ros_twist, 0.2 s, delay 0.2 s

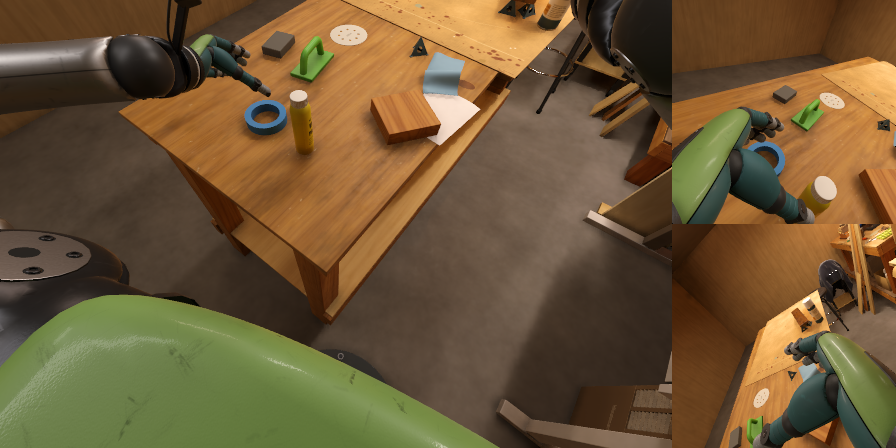R 518 46 459, 52 81 -27, 85 -53 2, 96, tips 15 -12 123, 21 106 124, 4 106 125, -13 107 122, -28 104 102. L 504 401 221, 62 -43 -66, -58 -81 -1, 96, tips 15 10 124, 21 -104 124, 4 -105 125, -13 -105 122, -28 -103 103. Camera 109 30 566, 44 22 -87, 45 -89 0

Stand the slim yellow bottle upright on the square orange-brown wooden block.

right_twist: {linear: {x: 0.000, y: 0.000, z: 0.000}, angular: {x: 0.00, y: 0.00, z: 0.00}}
right_gripper: {position: 0.096}
right_thumb: {thumb_x: 0.000, thumb_y: 0.000, thumb_z: 0.000}
right_index: {index_x: 0.000, index_y: 0.000, index_z: 0.000}
right_middle: {middle_x: 0.000, middle_y: 0.000, middle_z: 0.000}
right_ring: {ring_x: 0.000, ring_y: 0.000, ring_z: 0.000}
right_little: {little_x: 0.000, little_y: 0.000, little_z: 0.000}
left_twist: {linear: {x: -0.003, y: -0.002, z: -0.088}, angular: {x: 0.06, y: 0.10, z: -0.12}}
left_gripper: {position: 0.096}
left_thumb: {thumb_x: 0.000, thumb_y: 0.000, thumb_z: 0.000}
left_index: {index_x: 0.000, index_y: 0.000, index_z: 0.000}
left_middle: {middle_x: 0.000, middle_y: 0.000, middle_z: 0.000}
left_ring: {ring_x: 0.000, ring_y: 0.000, ring_z: 0.000}
left_little: {little_x: 0.000, little_y: 0.000, little_z: 0.000}
